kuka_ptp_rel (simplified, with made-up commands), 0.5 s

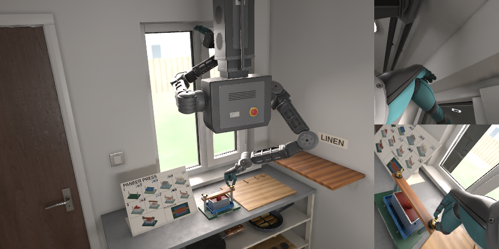R joints -45 20 -43 115 -36 -35 27, 112 -13 143, 0 0 -100, 83 56 1, 0, tips 4 37 122, 17 61 125, 6 43 73, -10 40 64. L joints 98 -3 -60 102 -61 -115 55, 409 36 1068, 85 51 11, 35 -40 -85, 96, tips 15 12 123, 21 -106 124, 4 -106 125, -13 -107 122. Torso joints 688. Base. Camera -1219 577 982, 93 -23 -28, -26 -96 -7

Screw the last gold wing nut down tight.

R: PTP_REL {A1 12.73, A2 13.26, A3 -9.92, A4 6.35, A5 20.68, A6 -5.45, A7 -16.27}
R: GRIP(29.4)
R: SET_thumb({thumb_x 0.3, thumb_y -15.5, thumb_z -0.2})
R: SET_index({index_x -0.5, index_y 15.3, index_z 0.0})
R: SET_middle({middle_x 0.0, middle_y 0.0, middle_z 1.4})
R: SET_ring({ring_x 0.0, ring_y -0.3, ring_z 2.4})
L: PTP_REL {A1 0.00, A2 0.04, A3 0.01, A4 -0.03, A5 0.01, A6 0.08, A7 0.07}
